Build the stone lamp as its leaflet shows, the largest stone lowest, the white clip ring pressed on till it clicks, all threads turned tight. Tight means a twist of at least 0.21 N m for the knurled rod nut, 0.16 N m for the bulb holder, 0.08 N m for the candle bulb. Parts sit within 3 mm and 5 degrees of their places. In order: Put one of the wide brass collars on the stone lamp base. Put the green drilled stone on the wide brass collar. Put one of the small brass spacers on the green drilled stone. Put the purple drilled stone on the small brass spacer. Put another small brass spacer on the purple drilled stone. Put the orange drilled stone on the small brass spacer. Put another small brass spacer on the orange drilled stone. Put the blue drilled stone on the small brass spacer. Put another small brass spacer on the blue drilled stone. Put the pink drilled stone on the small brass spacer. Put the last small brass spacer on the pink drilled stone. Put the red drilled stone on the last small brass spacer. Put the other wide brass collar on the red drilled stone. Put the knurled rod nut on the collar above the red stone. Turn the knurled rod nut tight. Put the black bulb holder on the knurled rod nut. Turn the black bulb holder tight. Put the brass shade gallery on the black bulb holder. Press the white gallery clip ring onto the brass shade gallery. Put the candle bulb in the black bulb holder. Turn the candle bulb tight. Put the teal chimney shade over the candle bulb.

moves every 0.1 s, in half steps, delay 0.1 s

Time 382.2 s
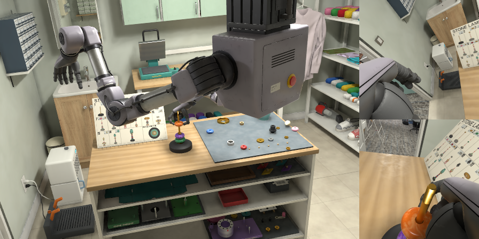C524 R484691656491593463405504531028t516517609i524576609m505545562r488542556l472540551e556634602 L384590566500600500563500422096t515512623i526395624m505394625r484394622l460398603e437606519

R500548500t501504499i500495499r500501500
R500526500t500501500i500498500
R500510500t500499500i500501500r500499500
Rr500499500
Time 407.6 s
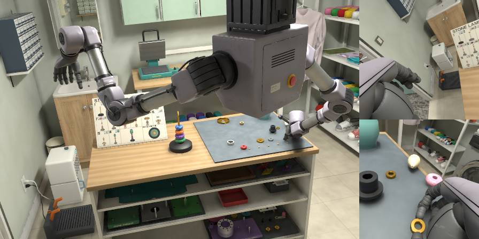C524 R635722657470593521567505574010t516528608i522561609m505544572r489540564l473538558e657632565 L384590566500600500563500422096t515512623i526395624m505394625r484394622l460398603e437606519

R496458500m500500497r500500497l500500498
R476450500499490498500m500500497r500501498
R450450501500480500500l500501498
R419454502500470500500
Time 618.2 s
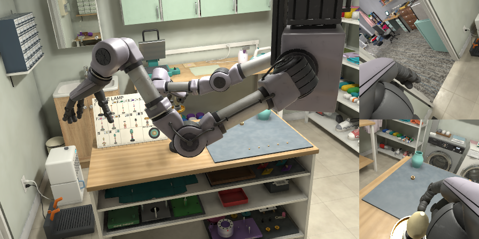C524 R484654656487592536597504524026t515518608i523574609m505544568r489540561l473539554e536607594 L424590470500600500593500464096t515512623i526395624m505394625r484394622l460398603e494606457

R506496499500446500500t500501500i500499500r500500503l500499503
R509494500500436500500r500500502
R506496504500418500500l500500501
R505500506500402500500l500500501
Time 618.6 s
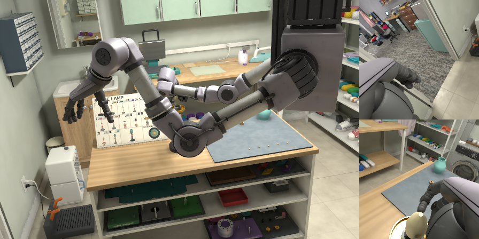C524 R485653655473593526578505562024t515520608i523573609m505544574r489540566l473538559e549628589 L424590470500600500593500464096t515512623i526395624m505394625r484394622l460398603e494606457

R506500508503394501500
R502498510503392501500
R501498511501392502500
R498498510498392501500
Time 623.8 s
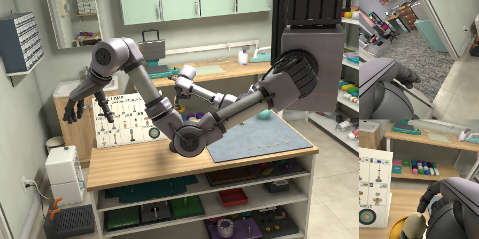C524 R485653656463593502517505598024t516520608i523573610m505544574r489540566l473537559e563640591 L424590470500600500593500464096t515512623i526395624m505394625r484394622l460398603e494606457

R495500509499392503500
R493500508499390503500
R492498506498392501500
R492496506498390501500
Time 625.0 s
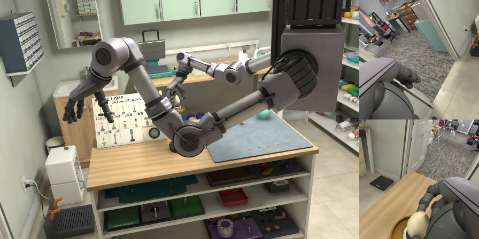C524 R484654656515592465404504471017t516523609i523567610m505544574r489540566l473537559e557610627 L424590471500600500593500464096t515512623i526395624m505394625r484394622l460398603e494606457

R503502501500508500500t501506498i500495497m500500497r500500497l500500498
R503502501500528500500t501508498i500492496
R504502503500554500500m500500497r500500497l500500497
R505502502500582500500m500500497r500500497
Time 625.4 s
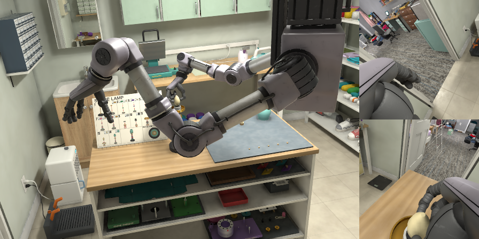C524 R484654656512593464402505479016t516524608i523566609m505544572r489540563l473537558e560614626 L424590470500600500593500464096t515512623i526395624m505394625r484394622l460398603e494606457

R507502501500598500500t501507498i500492497m500500497l500500498
R508502498501606502500m500500497r500500497l500500498
R505502497501610502500m500500497r500501497l500500498
R505502496501610502500m500500497l500501498
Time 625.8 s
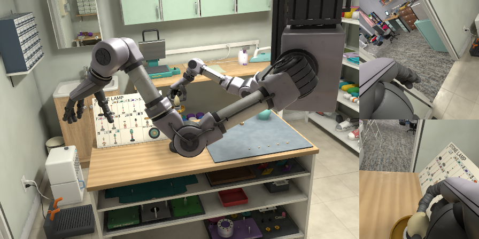C524 R484654656488593465410505543015t516525608i523566609m505544568r489540560l473537555e575634619 L424590470500600500593500464096t515512623i526395624m505394625r484394622l460398603e494606457

R505502496500610500500
R504502494500612500500m500500497r500501498l500501498
R504502494500612500500
R501502493502610499500
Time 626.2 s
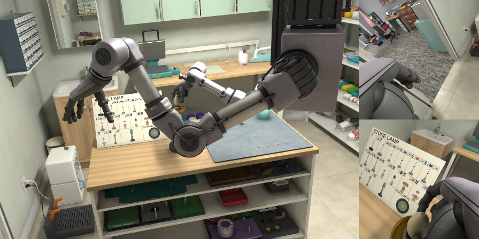C524 R484654656466592483468505595015t516525608i523566609m505544565r488541558l473538553e572642600 L424590470500600500593500464096t515512623i526395624m505394625r484394622l460398603e494606457

R499502494501608497500m500501499r500501499l500501499
R498502492501610497500
R497502493502610499500
R497502495502604499500
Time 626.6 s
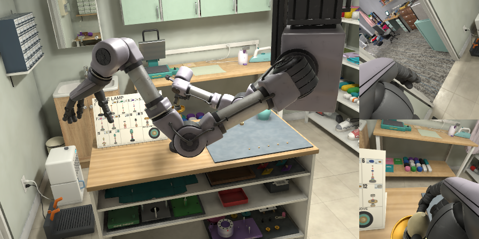C524 R484654656464593513546506589016t516525608i523566609m505545563r488543556l472539552e556635589 L424590470500600500593500464096t515512623i526395624m505394625r484394622l460398603e494606457

R496500495501600497500t500505499i499493497l500501499
R496500495501584497500t500502499i500498499l500501500
R498500496499562498500t500499500i500500501l500499500
R501500497499534498500i500501500l500499501
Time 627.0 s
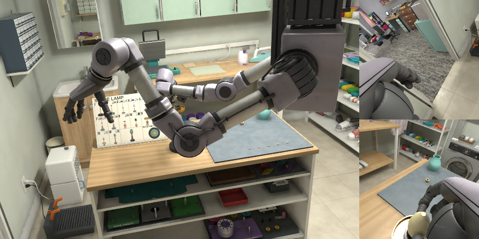C524 R484654656482592534592505538016t515525608i523567609m505545563r488543556l472540551e540615592 L424590470500600500593500464096t515512623i526395624m505394625r484394622l460398603e494606457

Rt501498500
Rt501498500
Rt500496500i500502499
Rt500495500i500504499
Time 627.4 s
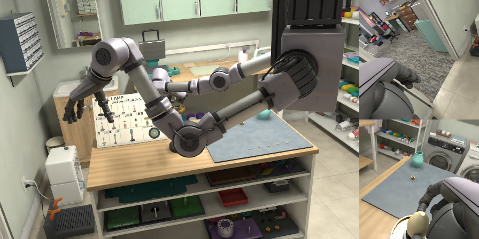C524 R484654656487593536597504524019t516523608i523568609m505545563r488543556l472539552e536607594 L424590470500600500593500464096t515512623i526395624m505394625r484394622l460398603e494606457

Rt500497500i500504500
R500500500500490500500m500499504r500498504l500499503
R502498499500468500500t500501501m500498507r500499505l500499505
R505496497498448501500m500498508r500499505
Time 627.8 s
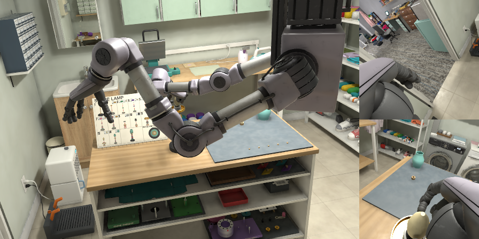C524 R484654656486593535596504527025t516519608i523572609m505544564r488542556l473539552e537609594 L424590470500600500593500464096t515512623i526395624m505394625r484394622l460398603e494606457

R508496498500438500500m500500506r500499506l500499504
R506496504501424502500m500501504l500499503
R505500506501406502500m500501503r500499504
R506500508502396499500
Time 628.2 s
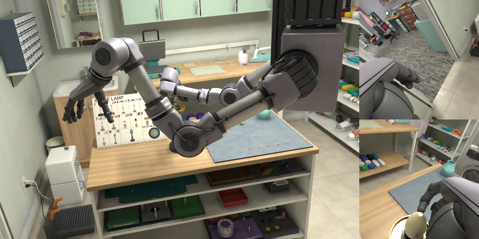C524 R484653655472593524575505566023t516520609i523573609m505543572r489541564l473537558e548627589 L424590470500600500593500464096t515512623i526395624m505394625r484394622l460398603e494606457

R504500509502392499500
R501498511501392502500
R498498510501392502500
R495498509501390502500
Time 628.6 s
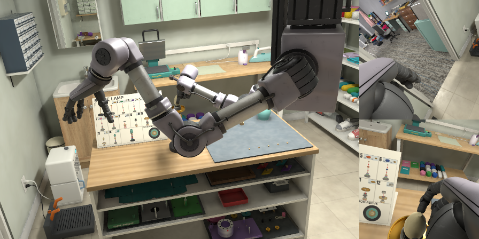C524 R485653656463593498507505600023t516520609i523573609m505544574r489540566l473537559e565641592 L424590470500600500593500464096t515512623i526395624m505394625r484394622l460398603e494606457

R493500508498390501500
R493498508498390501500
R493498508498390501500
R492498506496392502500
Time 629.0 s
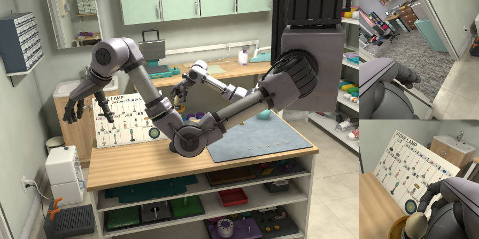C524 R484654657476593473432504574023t516520609i523573609m505544574r489540566l473537559e576639611 L424590470500600500593500464096t515512623i526395624m505394625r484394622l460398603e494606457

R491498504496392500500t500501500
R492498502498404501500t500505500i500496501
R494500496498416501500
R497504493498428501500i500495500
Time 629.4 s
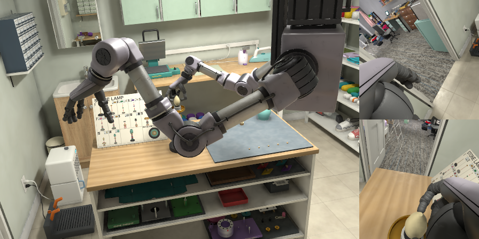C524 R484654657502593463400505506022t516521609i523572609m505544574r489540566l473537559e568624625 L424590470500600500593500464096t515512623i526395624m505394625r484394622l460398603e494606457

R497502495498452501500t500501500i500494500
R498500496500480500500t500498499i500499499
Rt500502498i500496498m500500499r500500499
R502500499500502500500t501506498i500494497m500500497r500500497l500500498
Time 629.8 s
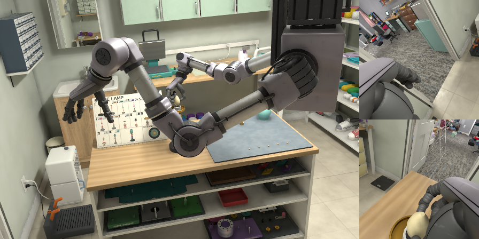C524 R484654656515593465405504470018t516523609i523567610m505544574r489540566l473537559e557610627 L424590470500600500593500464096t515512623i526395624m505394625r484394622l460398603e494606457

R501500502500518500500
R503502501500542500500t501507499i500493498m500500497r500500497l500500497
R504502500502568499500t501505499i500496499m500500497r500500497
R505502502500588500500t500506499i499495499m500500497l500500498
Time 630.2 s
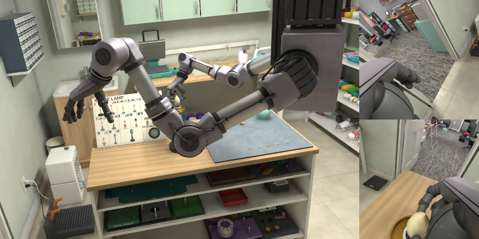C524 R484654656510593464401504484016t516524608i523566609m505544571r489540563l473537557e562617626 L424590470500600500593500464096t515512623i526395624m505394625r484394622l460398603e494606457

R506502499498604501500t501507498i500493498m500500497r500500497l500500498
R505502497498608501500t501508498i500492497m500500497r500501497l500500498
R506502495500610500500t501509497i499491496m500500497l500501498
R505502496500608500500t501510497i499490496m500500497r500501498l500501498
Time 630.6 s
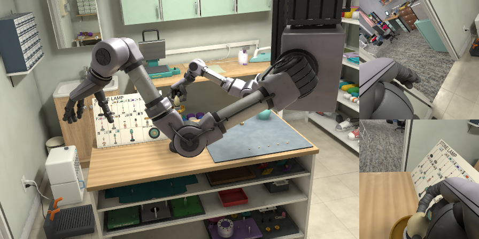C524 R484654656484593466415505553016t515524608i523566610m505544567r489541559l473537554e576636617 L424590470500600500593500464096t515512623i526395624m505394625r484394622l460398603e494606457

R505502496501610502500m500500497r500501498l500501498
R504502494502610499500t502509497m500501498
R502504495501610497500m500501498r500501499l500501499
R501502493501610497500
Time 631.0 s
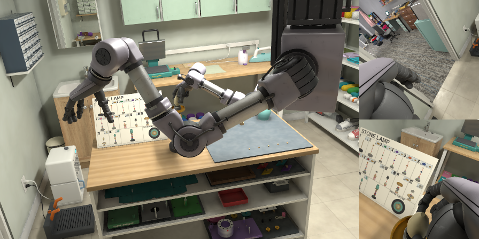C524 R484654656464592487478505597015t515525608i523566610m505544564r488542557l473538552e570642598 L424590470500600500593500464096t515512623i526395624m505394625r484394622l460398603e494606457

R498502492502610499500
R497502493501610497500l500501499
R497502493501606497500
R495502494501602497500
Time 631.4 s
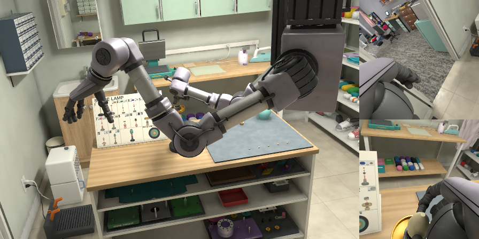C524 R484654656466592516555506583015t515525608i523566610m505545563r488542556l472539551e554634589 L424590470500600500593500464096t515512623i526395624m505394625r484394622l460398603e494606457

R496502495499590498500t501505499i499495498
R496502497499572498500t500500501i500499500l500499501
R499500498499548498500t500499500i500499500
R501500497499522498500t500498500i500500499
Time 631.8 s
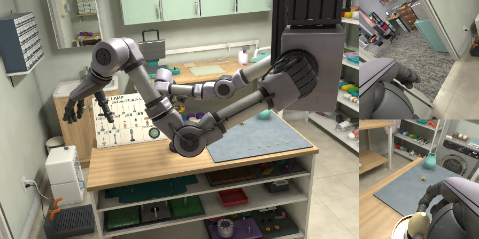C524 R484654656483592534594505533016t514525608i523567610m505545563r488542556l472540551e539613593 L424590470500600500593500464096t515512623i526395624m505394625r484394622l460398603e494606457

Ri500500499
Rt501498500i500501500
Rt500494500i500505500m500500501
Rt501494501i501506500m500499505r500498505l500499503
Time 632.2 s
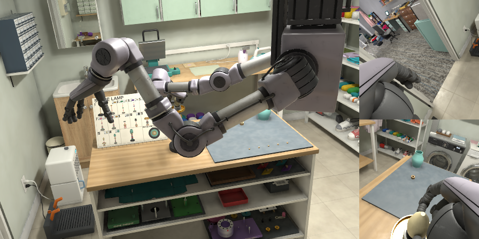C524 R484654656487593535597504524019t514523608i523568610m505545563r488542556l473539552e536607594 L424590470500600500593500464096t515512623i526395624m505394625r484394622l460398603e494606457

Rt501497500m500498507r500497506l500499505
R500498500500486500500t501501500i500501500m500498508r500498507
R503498501500462500500m500500506r500500505l500500505
R508498498500446500500m500501504r500500504
